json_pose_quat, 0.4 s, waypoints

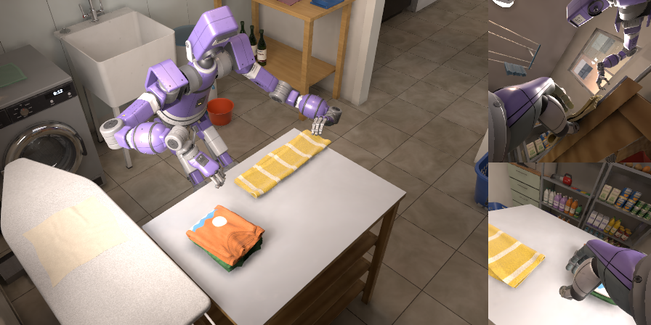R 515 -309 957, -4 26 -97, 99 13 0, 36, tips 15 21 124, 21 72 126, 4 73 125, -12 73 122. L 528 266 839, 37 -86 -35, 0 38 -93, 31, tips 15 -24 124, 21 -70 126, 4 -70 126, -13 -71 122. Base. Camera 1480 -1016 2102, -56 49 -67, 68 73 -3
{"right": {"position": [0.515, -0.309, 0.957], "rotation": [0.099, -0.652, -0.746, -0.086], "gripper": 0.036, "thumb": [0.015, 0.021, 0.124], "index": [0.021, 0.072, 0.126], "middle": [0.004, 0.073, 0.125], "ring": [-0.012, 0.073, 0.122]}, "left": {"position": [0.528, 0.266, 0.839], "rotation": [0.157, -0.107, 0.814, -0.549], "gripper": 0.031, "thumb": [0.015, -0.024, 0.124], "index": [0.021, -0.070, 0.126], "middle": [0.004, -0.070, 0.126], "ring": [-0.013, -0.071, 0.122]}, "base": [0.000, 0.000, 0.000]}

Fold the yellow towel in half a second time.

{"left": {"position": [0.527, 0.266, 0.852], "index": [0.021, -0.069, 0.126]}}
